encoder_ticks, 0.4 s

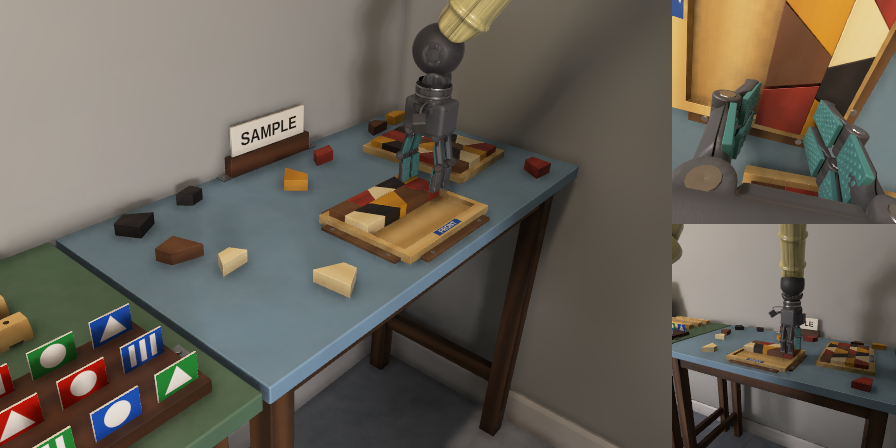R joints 155 25 -15 117 -27 -35 -69, 597 -478 47, 0 0 -100, 92 -39 0, 56. Torso joints 476. Camera 440 600 530, 25 -84 -48, -95 -31 4
3815,2330,1875,3379,1736,1653,1264,56,476

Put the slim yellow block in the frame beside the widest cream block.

3844,2320,1857,3351,1776,1605,1303,40,476
